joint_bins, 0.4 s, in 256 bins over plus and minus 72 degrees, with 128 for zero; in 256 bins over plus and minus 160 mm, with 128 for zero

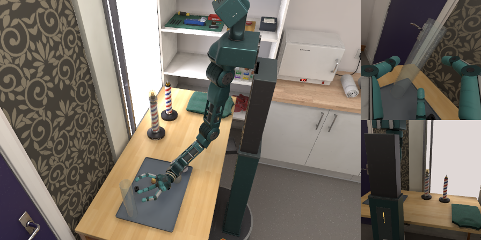R joints -47 0 58 128 -45 -48, 372 379 165, 76 65 0, 65 -76 0, 101, tips 0 -59 152, 51 29 153, -51 29 152. Torso joints 790. Base. Camera -56 1059 1271, 23 -73 -64, -96 -29 -1

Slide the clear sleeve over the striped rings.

130 146 104 131 122 122 160 128 130 128 126 127 128 130 126 128 128 128 128 128
